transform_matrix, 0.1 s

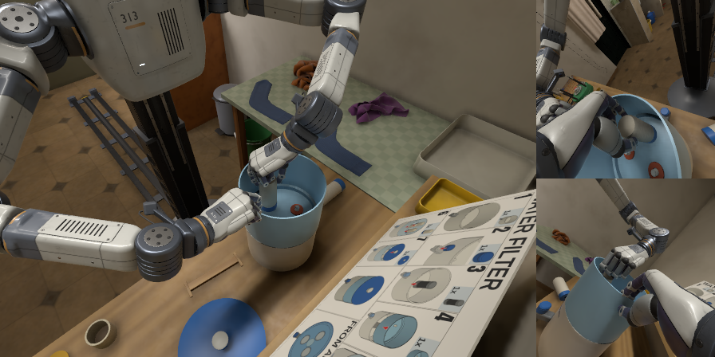R 514 -64 267, 0 57 -82, 0 82 57, 0, tips 15 38 123, 24 53 125, 7 53 125, -10 43 56, -22 42 51. L 462 32 253, 1 0 -100, 58 81 0, 25, tips 15 -18 124, 15 -72 125, 7 -45 63, -10 -42 56, -21 -42 51. Base. Camera 803 -268 781, -49 44 -75, 68 73 -2
right matrix: -1.000 -0.001 0.002 0.514 0.000 0.823 0.569 -0.064 -0.002 0.569 -0.823 0.267; gripper: 0.000; thumb: 0.015 0.038 0.123; index: 0.024 0.053 0.125; middle: 0.007 0.053 0.125; ring: -0.010 0.043 0.056; little: -0.022 0.042 0.051
left matrix: -0.813 0.582 0.006 0.462 0.582 0.813 -0.004 0.032 -0.007 0.001 -1.000 0.253; gripper: 0.025; thumb: 0.015 -0.018 0.124; index: 0.015 -0.072 0.125; middle: 0.007 -0.045 0.063; ring: -0.010 -0.042 0.056; little: -0.021 -0.042 0.051
base: 0.000 0.000 0.000

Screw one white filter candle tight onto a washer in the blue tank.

right matrix: -1.000 -0.002 0.002 0.514 0.000 0.819 0.574 -0.064 -0.003 0.574 -0.819 0.267; thumb: 0.018 0.055 0.117; index: 0.021 0.044 0.122; middle: 0.005 0.042 0.119; ring: -0.010 0.042 0.056; little: -0.021 0.042 0.051
left matrix: -0.491 0.871 0.004 0.462 0.871 0.491 0.003 0.033 0.001 0.005 -1.000 0.252; gripper: 0.010; thumb: 0.017 -0.043 0.118; index: 0.018 -0.047 0.118
